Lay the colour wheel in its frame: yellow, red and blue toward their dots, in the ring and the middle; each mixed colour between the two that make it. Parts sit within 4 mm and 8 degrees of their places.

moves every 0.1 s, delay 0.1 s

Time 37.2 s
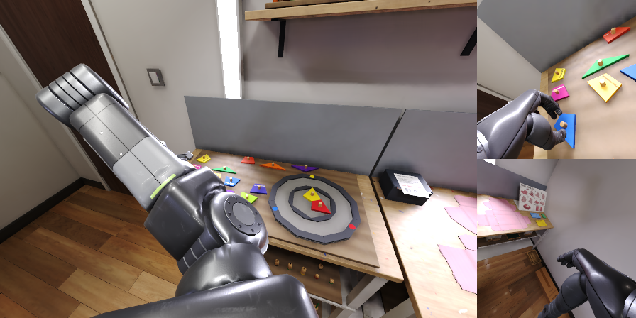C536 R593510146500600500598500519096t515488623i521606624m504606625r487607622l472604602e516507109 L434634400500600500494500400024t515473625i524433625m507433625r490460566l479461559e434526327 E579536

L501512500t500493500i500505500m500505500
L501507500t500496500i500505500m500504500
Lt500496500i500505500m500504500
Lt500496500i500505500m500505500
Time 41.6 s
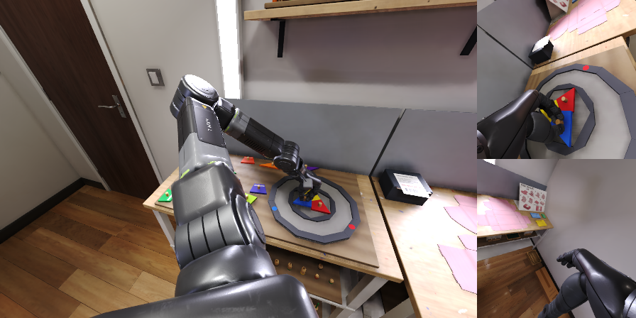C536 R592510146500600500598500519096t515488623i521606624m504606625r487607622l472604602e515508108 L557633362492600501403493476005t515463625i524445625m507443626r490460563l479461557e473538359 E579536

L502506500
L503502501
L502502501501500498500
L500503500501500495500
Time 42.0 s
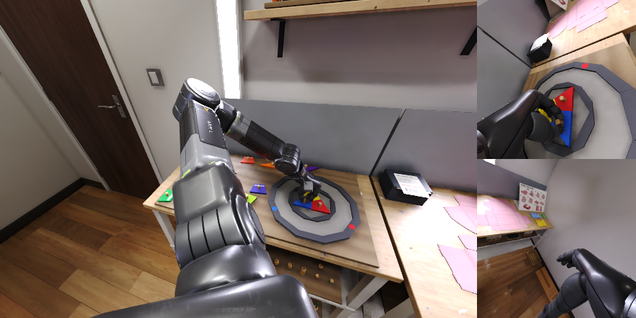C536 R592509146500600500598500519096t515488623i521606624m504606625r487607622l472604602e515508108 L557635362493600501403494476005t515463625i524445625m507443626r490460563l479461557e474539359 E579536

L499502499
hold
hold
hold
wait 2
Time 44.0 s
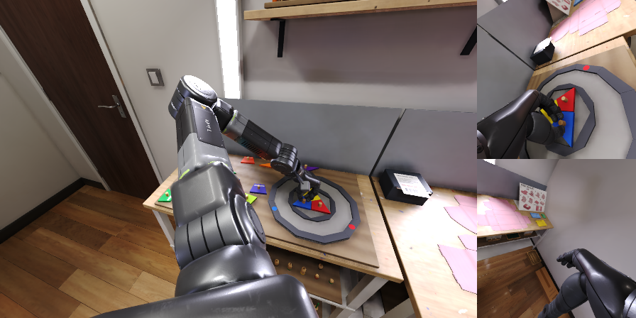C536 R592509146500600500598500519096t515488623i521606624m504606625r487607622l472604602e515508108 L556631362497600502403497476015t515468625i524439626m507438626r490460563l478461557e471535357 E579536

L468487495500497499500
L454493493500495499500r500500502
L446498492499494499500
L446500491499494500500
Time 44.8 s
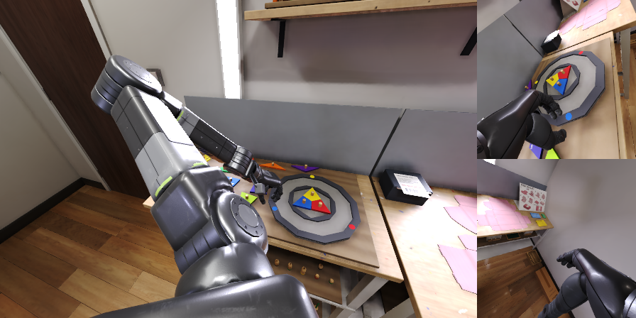C536 R593510146500600500598500519096t515488623i521606624m504606625r487607622l472604602e516507108 L517628356499600500408500462026t515474625i524433626m507433626r490460566l478461559e443523336 E579536

L450505492500495500500
L456510493499496500500
L467513495499497500500
L479512497
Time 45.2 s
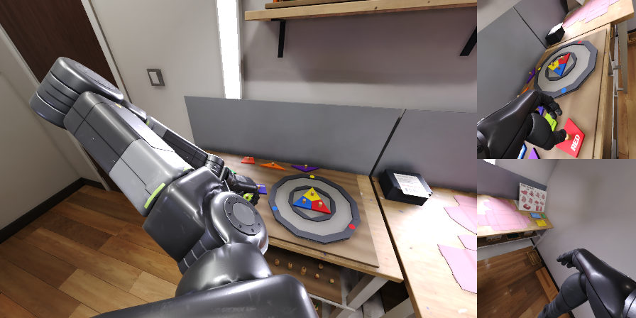C536 R593510146500600500598500519096t515488623i521606624m504606625r487607622l472604602e516507109 L500631354500600500410500456026t515474625i524433626m507433626r490460566l478461559e433523324 E579536

L490507499500499500500
L498502500500499501500
hold
hold
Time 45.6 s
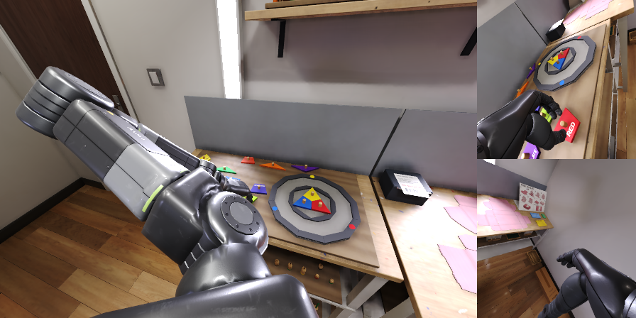C536 R593510146500600500598500519096t515488623i521606624m504606625r487607622l472604602e516507109 L497633353500600500411500455026t515474625i524433626m507433626r490460566l478461559e431525322 E579536

L501500500
L501504500t500492500i500506500m499506500
L501510501
L501512501t500492499i500506499m500506499
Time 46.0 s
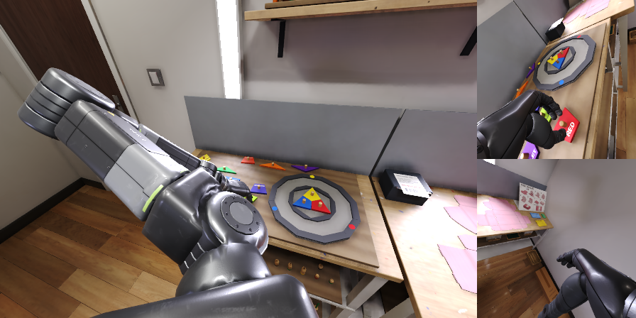C536 R593510146500600500598500519096t515488623i521606624m504606625r487607622l472604602e516507109 L497635353500600500411500455017t515469625i524437626m506437626r490460566l478461559e430527323 E579536

L501510500t500493499i500506499m500506499
L501506500t500494500i500505500m500506500
L501502500t500496500m500505500
Lt500501500i500504500m500501500
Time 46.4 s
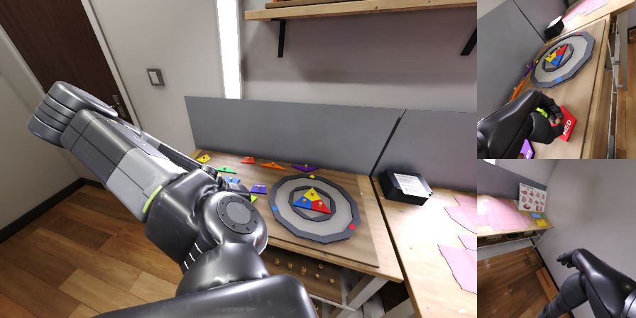C536 R593510146500600500598500519096t515488623i521606624m504606625r487607622l472604602e516507109 L497638353500600500411500455005t515463625i524442626m506443626r490460566l478461559e429531324 E579536

Lt501496499i499501500m500502499
Lr500500498l501500499
Lt500494498l501500498
L501496500t500496499i500501499r500500498
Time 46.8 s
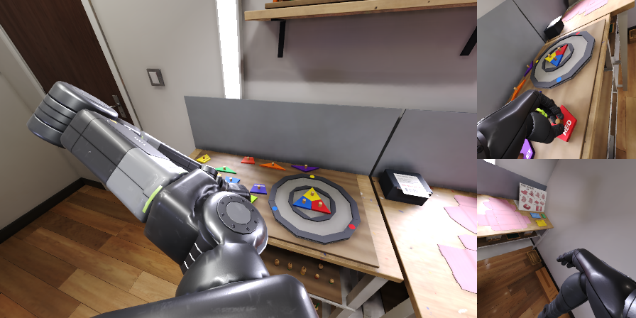C536 R593510146500600500598500519096t515488623i521606624m504606625r487607622l472604602e516507109 L497638353500600500411500455005t515463625i523442626m506443626r490460564l479461558e429531324 E579536

L501490500i500502499r500500498
L504482500500502500500
L508475499500505500500
L517474498500510500500
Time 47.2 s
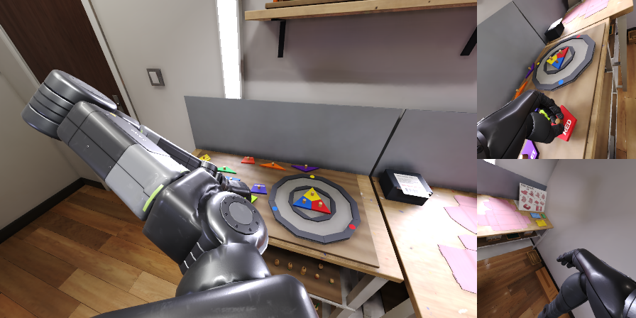C536 R593510146500600500598500519096t515488623i521606624m504606625r487607622l472604602e516507109 L498631353500600500409500458005t515463625i524443625m506443626r490460563l479461557e433523323 E579536

L527479497501516499500
L537488496501522499500
L544495495501527498500
L548499495501530498500
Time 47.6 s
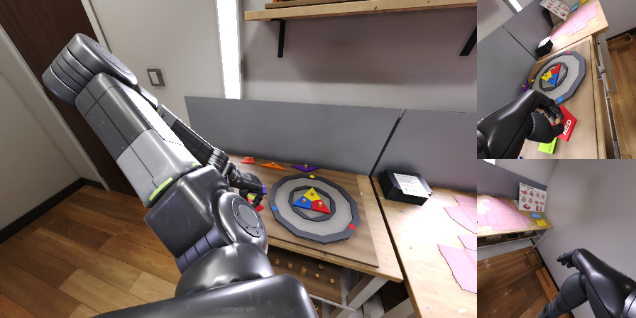C536 R593510146500600500598500519096t515488623i521606624m504606625r487607622l472604602e516507109 L511626352501600501401501484005t515463625i524443625m506443626r490460563l479461557e446515333 E579536

L550499494501531498500
L549499494501530498500
L549499494501531498500
L549500494501530498500
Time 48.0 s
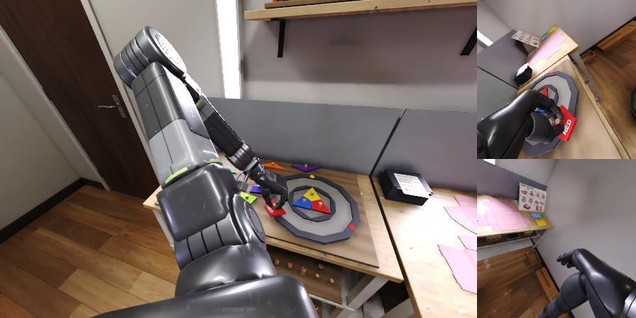C536 R593510146500600500598500519096t515488623i521606624m504606625r487607622l472604602e516507108 L531626349504600501404504527005t515463625i524443625m506443626r490460563l479461557e466514345 E579536

L549499494500530497500
L550499494500531497500
L549499495500531497500
L549499494500530498500
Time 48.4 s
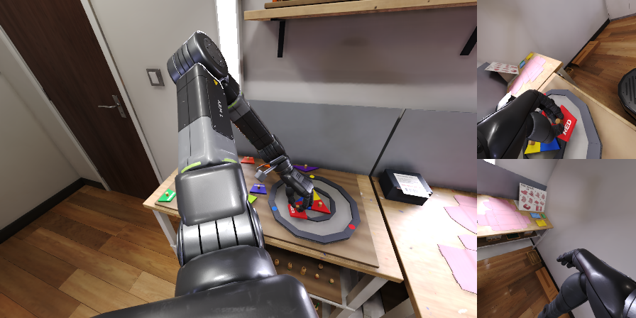C536 R592510146500600500598500519096t515488623i521606624m504606625r487607622l472604602e515507108 L550626347507600499424506565005t515463625i524443625m506443626r490460563l479461557e485519353 E579536

L550499494499530498500
L550499494499530497500
L551499495499530497500e552525506
L548500495499528498500e556520499
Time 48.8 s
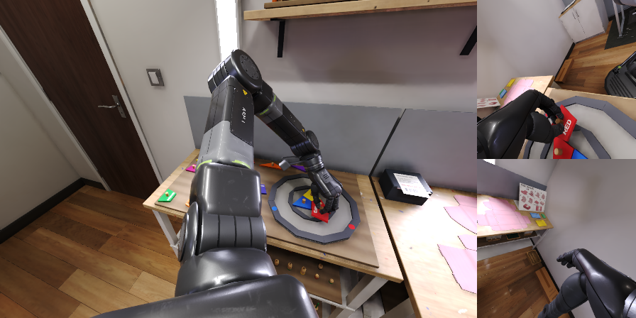C536 R592509146500600500598500519096t515488623i521606624m504606625r487607622l472604602e515508108 L569626345508600495458508590005t515463625i524443625m506443626r490460563l479461557e504528357 E579536

L543503494499526498500e556519494
L533508494499520498500
L521514496499513499500
L509513498
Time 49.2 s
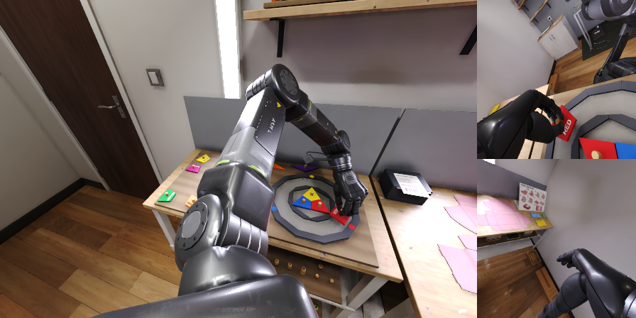C536 R592510146500600500598500519096t515488623i521606624m504606625r487607622l472604602e515508108 L582629343507599491485510598005t515463625i524443625m506443626r490460563l479461557e523535355 E579536

L503508499500502499500
L500501500500500499500
hold
hold
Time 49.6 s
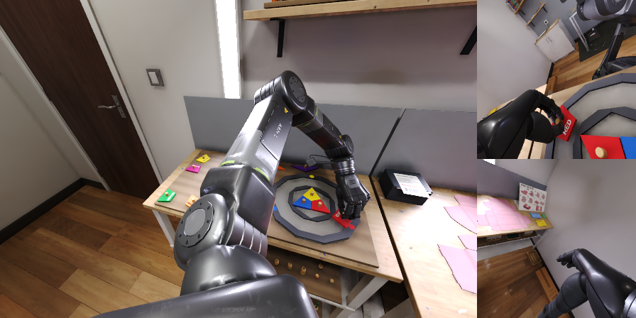C536 R592510146500600500598500519096t515488623i521606624m504606625r487607622l472604602e515508108 L583631343508599491487510599005t515463625i524443625m506443626r490460563l479461557e525537354 E579536

hold
hold
L500503500500501499500
L500506501499502499500
L500508501
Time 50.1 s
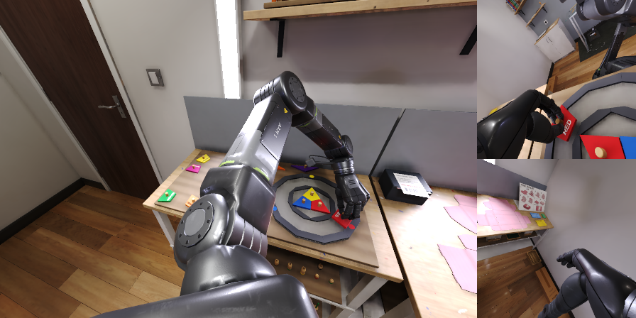C536 R592510146500600500598500519096t515488623i521606624m504606625r487607622l472604602e515508108 L583632343509599490488511599005t515463625i524443625m506443626r490460563l479461557e525538355 E579536

L500508501
L499505502
L498502502501500500500
L500502500505500504500
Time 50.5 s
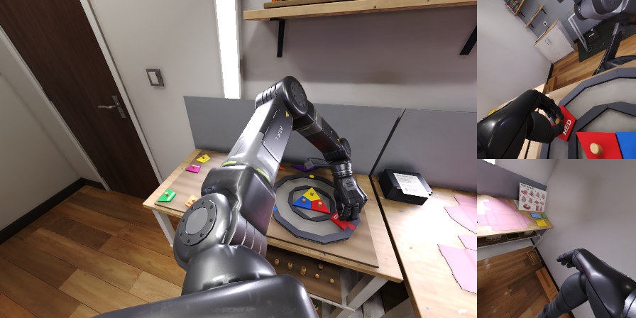C536 R592510146500600500598500519096t515488623i521606624m504606625r487607622l472604602e515508108 L583635343509599490489511599005t515463625i524443625m506443626r490460563l479461557e525539355 E579536

L502503497509500508500
L503502497508500507500
hold
hold
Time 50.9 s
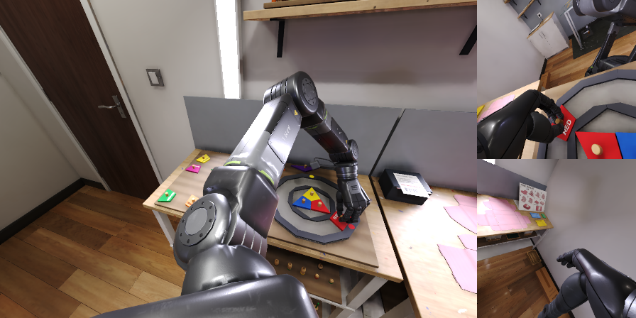C536 R592510146500600500598500519096t515488623i521606624m504606625r487607622l472604602e515508109 L583636343501600499488501599005t515463625i524443625m506443626r490460563l479461557e530536352 E579536

hold
hold
L500500500
Lt500498500i500501500m500501500
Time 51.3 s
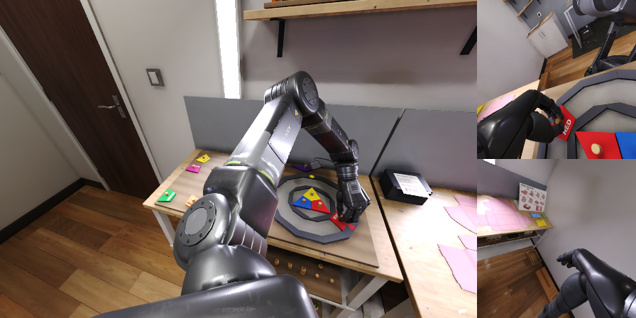C536 R592510146500600500598500519096t515488623i521606624m504606625r487607622l472604602e515508108 L583636343501600499488501599005t515463625i524443625m506443626r490460563l479461557e530536352 E579536

L500501500t500499500i500500501m500501500
Lt500501500i500499500m500499500
L500500500t500502500i500498500m500498500
L500495500t500503500i500497499m500497500
L500488500t500504500i500497500m500497500
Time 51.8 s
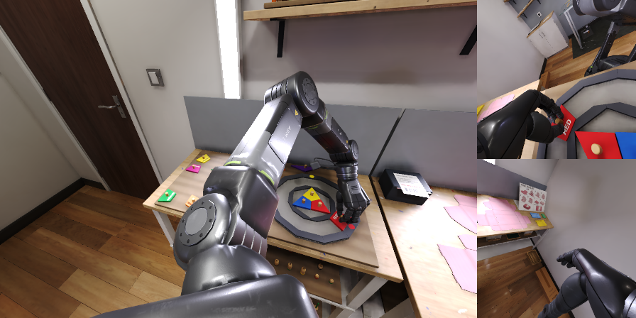C536 R592510146500600500598500519096t515488623i521606624m504606625r487607622l472604602e515508108 L583635343501600499488501599009t515465625i524440626m506441626r490460563l479461557e530536352 E579536

L497482502500499500500t500509500i500492500m500492500r500500501l500500501
L490481505500496500500t500509500m500492500r500500502l500500502
L478484512500491500500
L466490519500485500500r500500502
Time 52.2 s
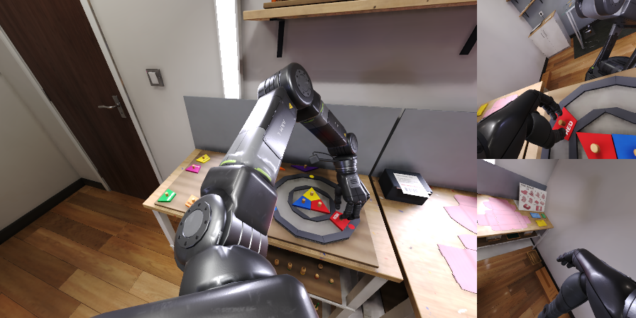C536 R592510146500600500598500519096t515488623i521606624m504606625r487607622l472604602e515508108 L579629345501600499482501598026t514474625i524433626m506433626r490460564l479461559e523531353 E579536

L457496525500481500500l500500501
L453499526500480501500t501500500
L453500526500479501500
L454500525500479501500
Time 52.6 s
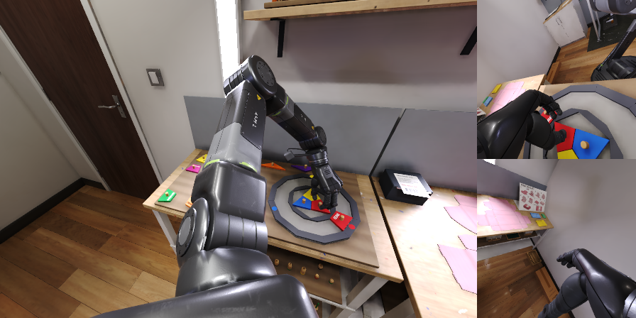C536 R592509146500600500598500519096t515488623i521606624m504606625r487607622l472604602e515508108 L561628356501600499456501590027t515474625i524433626m506432626r491460566l479461559e502528357 E579536

L455499525500480501500
L454499525500480501500e468486494
L454499526501480501500
L454500527501479501500
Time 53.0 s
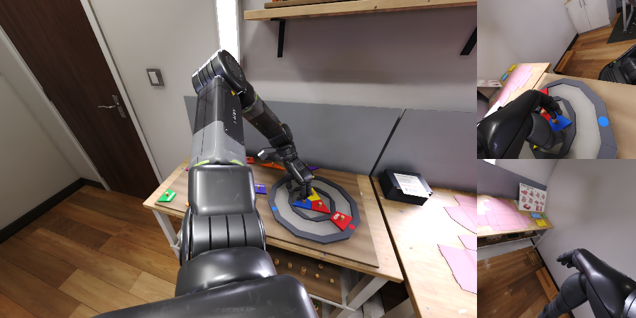C536 R592510146500600500598500519096t515488623i521606624m504606625r487607622l472604602e515508108 L543628366502600499433501574027t515474625i524433626m506432626r491460566l479461560e488524356 E579536

L454500527500480501500
L454500526500480501500
L454500526500480501500
L454500526500480501500
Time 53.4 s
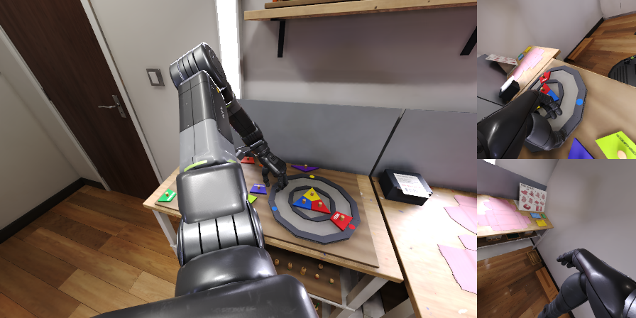C536 R592510146500600500598500519096t515488623i521606624m504606625r487607622l472604602e516508108 L524628377501600500414501552027t515474625i524433626m506432626r491460566l479461560e478521353 E579536

L454500525500480501500
L455499526500479501500
L455499526501479501500
L455499526500480501500
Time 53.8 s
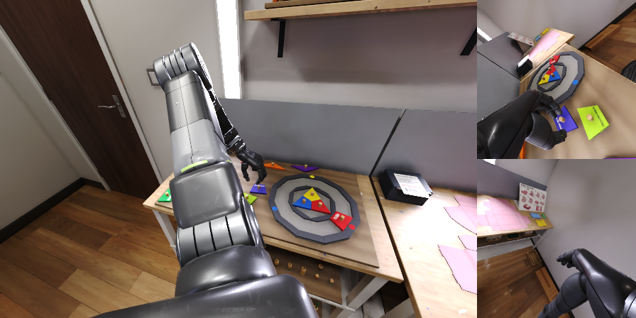C536 R592510146500600500598500519096t515488623i521606624m504606625r487607622l472604602e516508108 L506628387501600500403501525027t515474625i524433626m506432626r491460566l479461560e471520351 E579536

L457502524500481501500
L460507522500482501500
L468511518500485501500
L477511513500490501500
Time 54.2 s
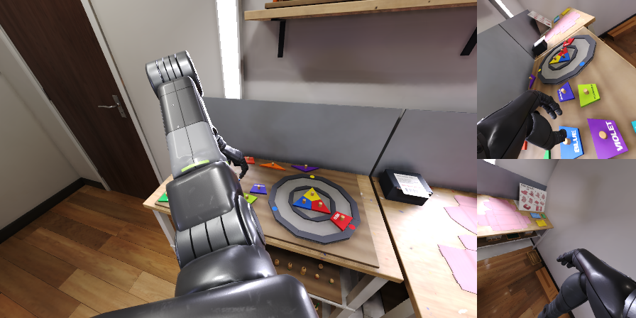C536 R593510146500600500598500519096t515488623i521606624m504606625r487607622l472604602e516507108 L489631396501600499400501500027t515474625i524433626m506432626r491460566l479461560e467524351 E579536

L488509507500494501500
hold
hold
L501498499501500500500
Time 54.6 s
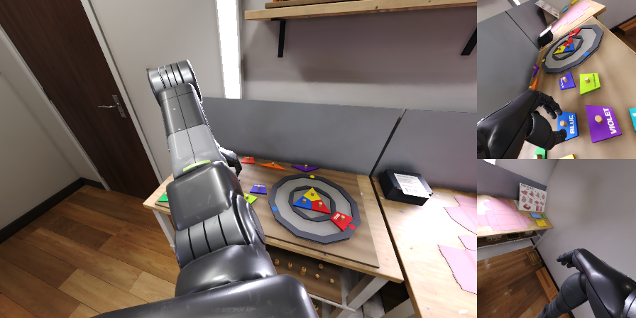C536 R593510146500600500598500519096t515488623i521606624m504606625r487607622l472604602e516507108 L486633398500600499400500495027t515474625i524433626m506432626r491460566l479461560e467527352 E579536

hold
hold
L501506499t500495500i500504500m500504500
L502512499t500493500i500506500m500506500
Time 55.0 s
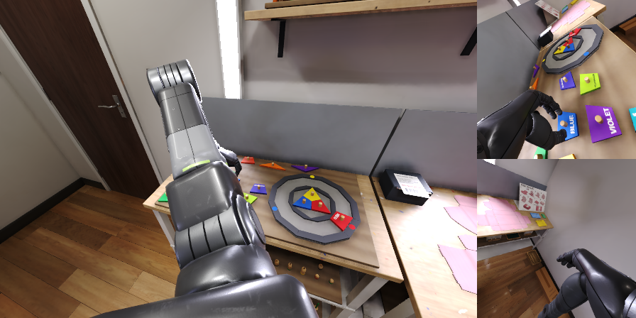C536 R593510146500600500598500519096t515488623i521606624m504606625r487607622l472604602e516507108 L486634398500600500400500495025t515473625i524433626m506433626r491460566l479461560e466527352 E579536

L502512499t500493499i500506499m500506499
L501507500t500494499i500506499m500506499
Lt500495500i500506500m500506500
Li500504500m500505500
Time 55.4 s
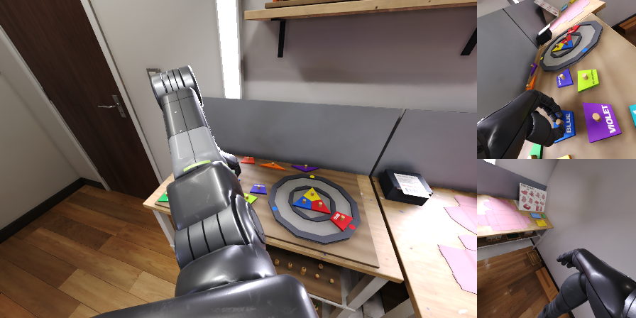C536 R593510146500600500598500519096t515488623i521606624m504606625r487607622l472604602e516507108 L486638398500600500400500495009t515465624i524441625m506441625r491460566l479461560e467530354 E579536

Lt500496500i500504500m500505500
Lt500499500i499505500m500506500
Lt500498499i499502500m500501499
L501498500t500495498i499500499m500501498r500500499l500500499
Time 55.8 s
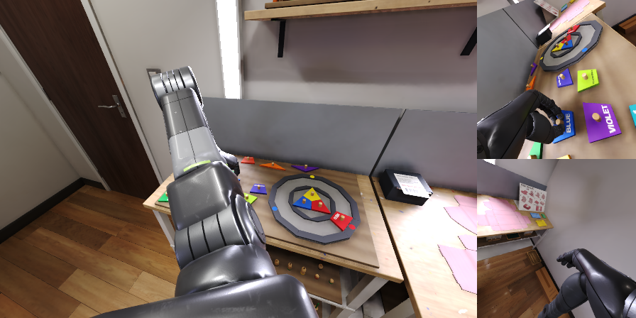C536 R593510146500600500598500519096t515488623i521606624m504606625r487607622l472604602e516507108 L486638398500600500400500495005t515465625i524445626m506445626r491460566l479461560e467530354 E579536

L501493499r500500498l500500498
L501486499m500501500
L504477497500497500500t500497500i500502500m500502500r499499498l500500498
L508473494500492500500
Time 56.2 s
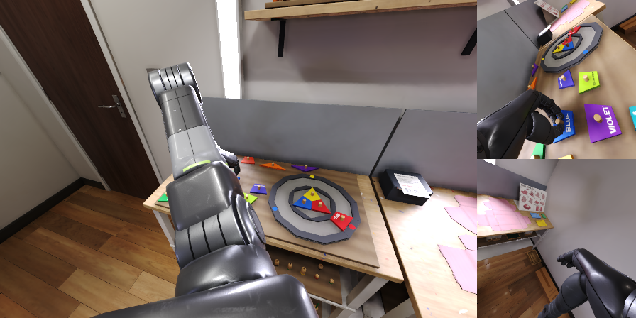C536 R593509146500600500598500519096t515488623i521606624m504606625r487607622l472604602e516507108 L486633398500600500400500494005t515463624i524443625m507443626r490460564l478461557e466526352 E579536

L514476490501485500500
L520483485502478500500
L526490481502472499500
L528495479502469499500
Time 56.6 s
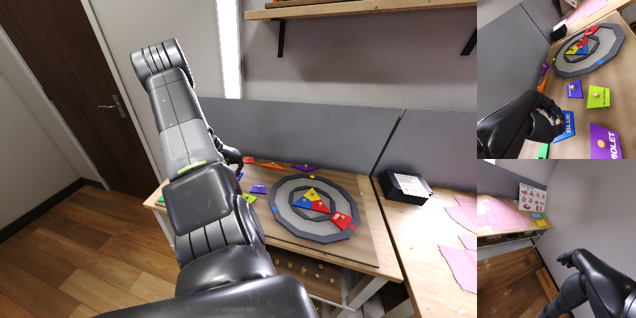C536 R593510146500600500598500519096t515488623i521606624m504606625r487607622l472604602e516507108 L493626393500600502406501466005t515464625i524443626m507444626r490459563l478461557e463515344 E579536

L523498481501473500500
L518499484501479501500
L515500488501483501500
L516501487500483501500e445543482
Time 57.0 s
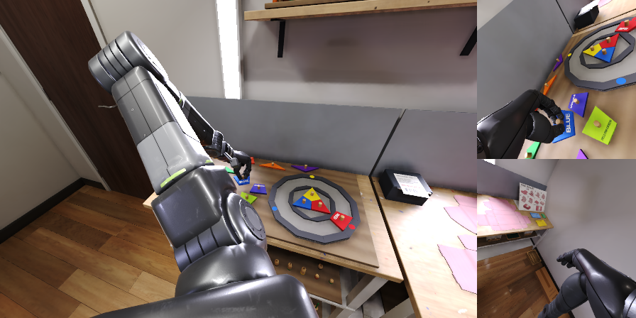C536 R593510146500600500598500519096t515488623i521606624m504606625r487607622l472604602e516507109 L501626387499600504421502438005t515464625i524443626m507444626r490459563l478461557e447518337 E579536

L518501485500479501500e452552486
L522499483501475501500e470549495
L526499483502472501500e489544508
L529499481502469502500
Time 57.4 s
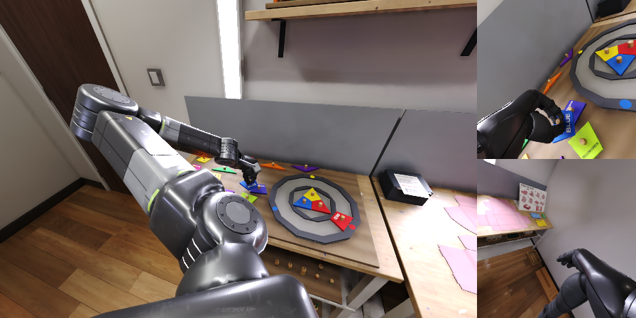C536 R593510146500600500598500519096t515488623i521606624m504606625r487607622l472604602e516507109 L510626380498600504445502416005t515464625i524443626m507444626r490459563l478461557e435538335 E579536

L531499479502466502500
L530499479502465502500
L530499478501465502500
L529500478500466503500
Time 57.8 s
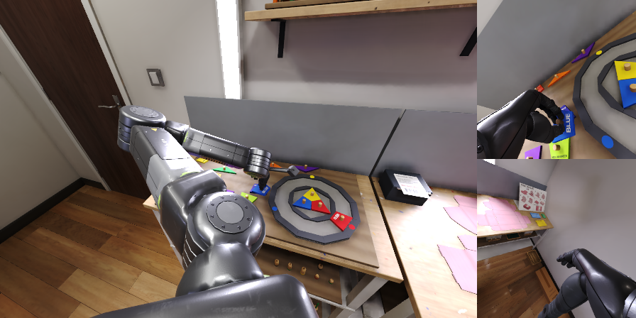C536 R593510146500600500598500519096t515488623i521606624m504606625r487607622l472604602e516507108 L521626372494600504489503401005t515464625i524443626m507444626r490459563l478461557e448550349 E579536

L529500478500466503500
L529500478500465504500
L529501479500467503500
L526504480499471503500
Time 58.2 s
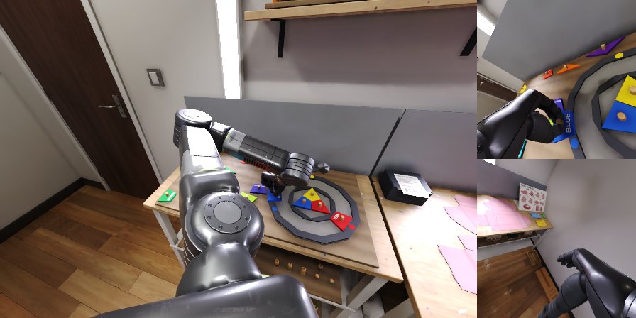C536 R593510146500600500598500519096t515488623i521606624m504606625r487607622l472604602e516508108 L532626363490600501535504406005t515464625i524443626m507444626r490459563l478461557e474558362 E579536

L519509485499477503500
L512514491499486502500
L505515496500493501500
L502509498
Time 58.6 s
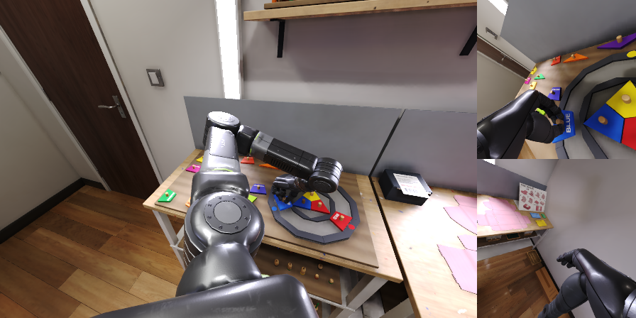C536 R592510146500600500598500519096t515488623i521606624m504606625r487607622l472604602e515508108 L537631358488599498555505417005t515464625i524443626m507444626r490459563l478461557e488562364 E579536

hold
hold
hold
L500502500
L500505499500500499500
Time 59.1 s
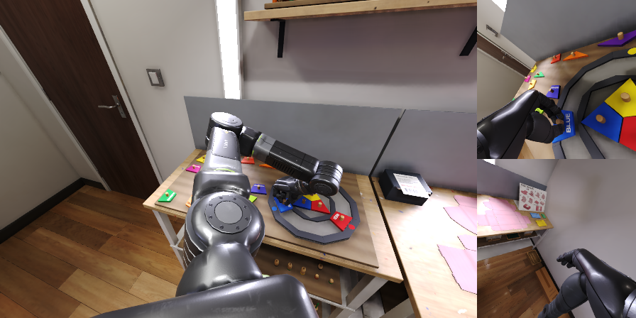C536 R592510146500600500598500519096t515488623i521606624m504606625r487607622l472604602e515508108 L538632358488599498555505417005t515464625i524443626m507444626r490459563l478461557e488562364 E579536

L500508499
L501508500
L503505500
L505502501501499499500
